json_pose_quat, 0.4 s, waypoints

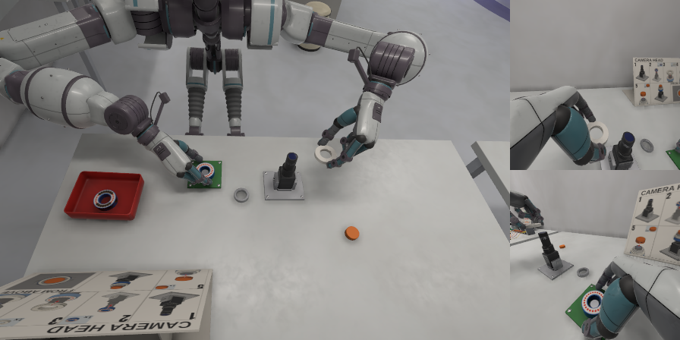R 601 -13 29, -18 57 -80, 94 34 3, 46, tips 21 13 153, 21 103 155, 9 55 92. L 655 320 182, 8 -55 -83, -99 -10 -3, 31, tips 21 -23 153, 22 -93 155, 9 -56 79. Camera 1071 64 720, -56 10 -83, 6 100 8
{"right": {"position": [0.601, -0.013, 0.029], "rotation": [0.248, -0.541, -0.781, -0.190], "gripper": 0.046, "thumb": [0.021, 0.013, 0.153], "index": [0.021, 0.103, 0.155], "middle": [0.009, 0.055, 0.092]}, "left": {"position": [0.655, 0.320, 0.182], "rotation": [0.182, 0.709, -0.644, 0.223], "gripper": 0.031, "thumb": [0.021, -0.023, 0.153], "index": [0.022, -0.093, 0.155], "middle": [0.009, -0.056, 0.079]}}

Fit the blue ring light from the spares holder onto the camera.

{"right": {"gripper": 0.038, "thumb": [0.021, 0.017, 0.153], "index": [0.021, 0.098, 0.155]}, "left": {"gripper": 0.016, "thumb": [0.023, -0.040, 0.150], "index": [0.024, -0.075, 0.152], "middle": [0.009, -0.055, 0.079]}}
